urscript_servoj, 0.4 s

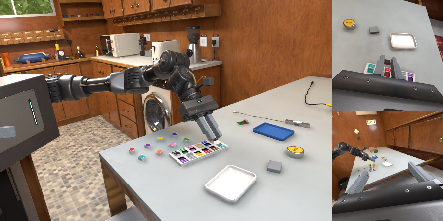R joints 50 75 -8 143 -50 -17 -66, 486 -294 215, 85 52 -7, 52 -85 9, 110. L joints 91 16 -60 52 -66 -12 -102, 793 97 66, 57 -47 -67, -64 -77 0, 18. Torso joints 524. Camera 884 -526 379, -33 88 -34, 94 32 -8
servoj([0.8796, 1.3116, -0.1448, 2.4971, -0.8688, -0.2906, -1.1582]) # right
rq_move(0) # right
servoj([1.5815, 0.2745, -1.0427, 0.9118, -1.1474, -0.2154, -1.7874]) # left
rq_move(214) # left
set_torso([0.524])

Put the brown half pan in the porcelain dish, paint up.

servoj([0.8781, 1.3121, -0.1438, 2.4966, -0.8675, -0.2896, -1.1590]) # right
servoj([1.6617, -0.0087, -1.1242, 0.6032, -1.0235, -0.3696, -1.6632]) # left
rq_move(255) # left
